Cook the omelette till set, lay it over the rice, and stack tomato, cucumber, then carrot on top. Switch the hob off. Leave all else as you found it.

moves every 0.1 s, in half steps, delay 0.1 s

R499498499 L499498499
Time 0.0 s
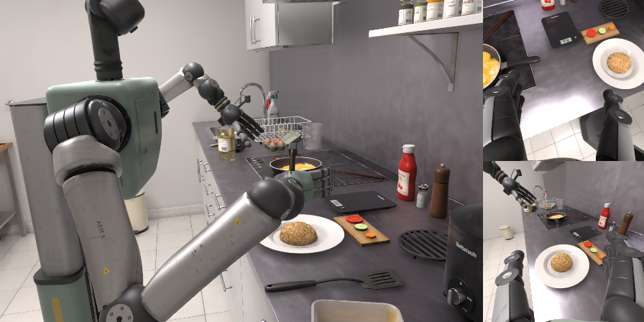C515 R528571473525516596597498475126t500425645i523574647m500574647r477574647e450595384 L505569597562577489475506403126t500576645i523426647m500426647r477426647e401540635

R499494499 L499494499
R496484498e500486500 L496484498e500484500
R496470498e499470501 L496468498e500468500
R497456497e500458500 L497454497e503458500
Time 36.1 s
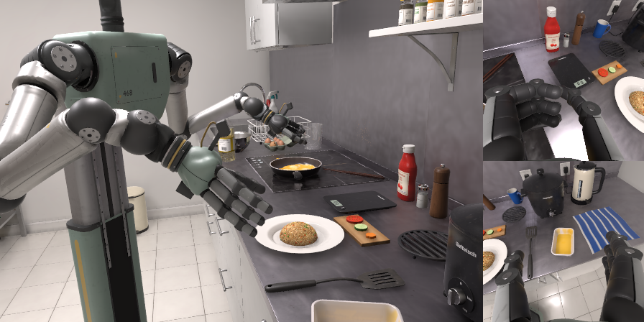C515 R501560411583556493492500400126t500425645i523574647m500574647r477574647e377553430 L556575611576555464458499409000t500500645i523489609m500489608r477489609e435567654

L515486466500520497500
L508488479500514497500
L503494489
L499496496
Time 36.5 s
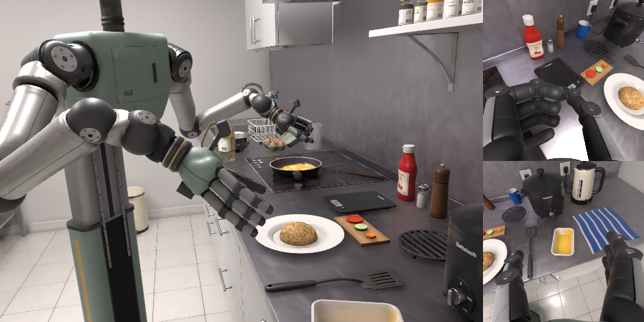C515 R501560411583556494492500400126t500425645i523574647m500574647r477574647e377553430 L560572603570553453444501417000t500500645i523489609m500489608r477489609e445565657

hold
hold
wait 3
R496496501
hold
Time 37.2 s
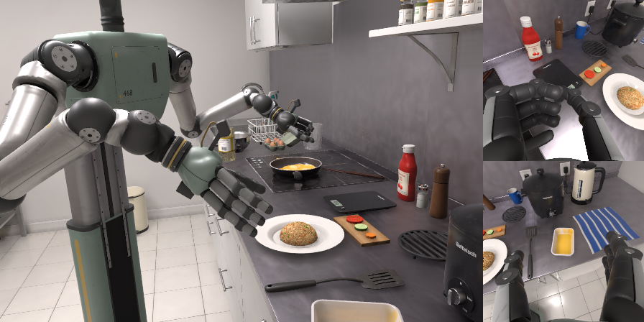C515 R501560411583556494492500400126t500425645i523574647m500574647r477574647e377553430 L560572602570553453444501417000t500500645i523489609m500489608r477489609e445565657

hold
hold
B500500502
B499501507
R499498501 B498503515
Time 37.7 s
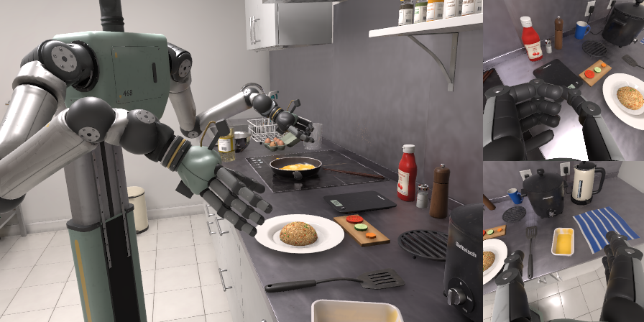C515 R502560412583556494493500400126t500425645i523574647m500574647r477574647e378553430 L560572603570553453444501417000t500500645i523489609m500489608r477489609e444565657

B497505524
B496507533
B495508540
B494509547
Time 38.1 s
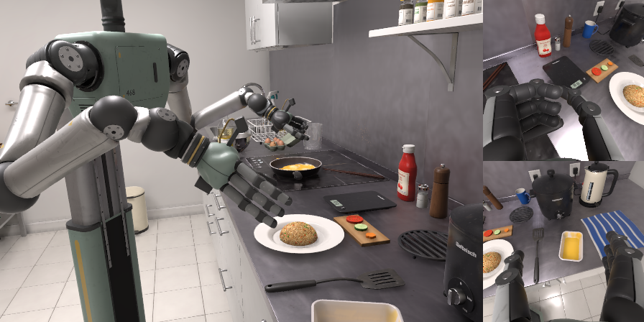C515 R513560423583556501501500400126t500425645i523574647m500574647r477574647e390553432 L555572619574553459451501413000t500500645i523489609m500489608r477489609e434565664

B493511554
B492512560
B492513566
B491513571
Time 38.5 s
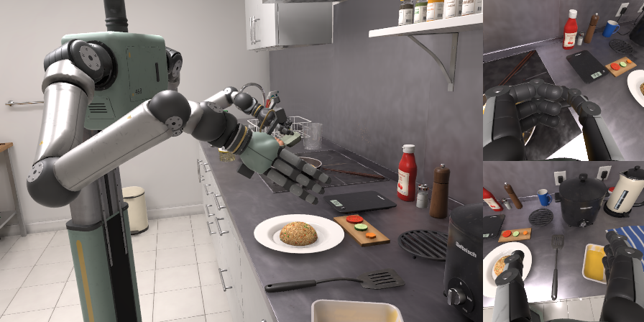C515 R533560451582556515517500402126t500425645i523574647m500574647r477574647e412553439 L542572651580553472467501406000t500500645i523489609m500489608r477489609e414565675

B490514575
B490515578
B490516580
B489516583
